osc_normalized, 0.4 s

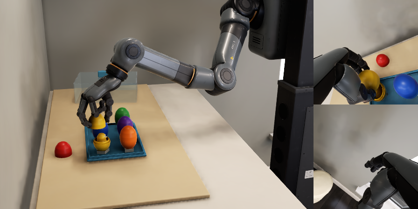R 428 -183 991, 0 0 -100, 100 0 0, 96, tips 17 -13 122, 29 106 123, 6 107 125, -18 107 121. L -197 775 939, -1 0 -100, 28 -96 0, 43, tips 16 -17 123, 26 -77 125, 6 -76 124, -13 -42 57. Base. Camera -1302 902 1386, 90 -25 -34, -27 -96 -1

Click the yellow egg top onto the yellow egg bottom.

[0.000, 0.000, 0.000, 0.000, 0.000, 0.000, -1.00, 0.000, 0.000, 0.000, 0.000, 0.000, 0.000, 0.000, 0.000, 0.000, 0.000, 0.000, 0.000, -0.053, -0.055, -0.087, 0.000, 0.000, 0.000, 0.41, 0.000, 0.000, 0.000, 0.000, 0.000, 0.000, 0.000, 0.000, 0.000, 0.000, 0.000, 0.000, 0.000, 0.000, 0.000]
